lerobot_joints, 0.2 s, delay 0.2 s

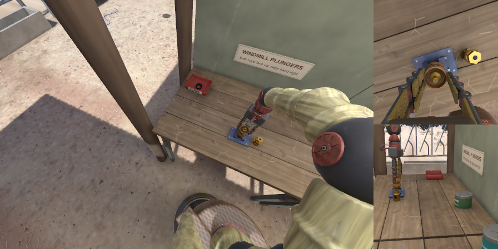R joints -33 13 29 93 0 46 23, 495 303 993, -1 0 -100, 17 -99 0, 47. Torso joints 243. Base. Camera 18 245 1715, 30 36 -88, 76 -65 0
{"j1.pos": -33.0, "j2.pos": 12.6, "j3.pos": 28.6, "j4.pos": 93.3, "j5.pos": 0.1, "j6.pos": 45.6, "j7.pos": 23.3, "grip.pos": 36, "t1.pos": 243.1, "forward.pos": 0.0, "left.pos": 0.0, "turn_left.pos": 0.0}

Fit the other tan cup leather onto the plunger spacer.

{"j1.pos": -33.0, "j2.pos": 13.1, "j3.pos": 29.0, "j4.pos": 93.2, "j5.pos": 0.0, "j6.pos": 44.8, "j7.pos": 23.4, "grip.pos": 33, "t1.pos": 243.0, "forward.pos": 0.0, "left.pos": 0.0, "turn_left.pos": 0.0}
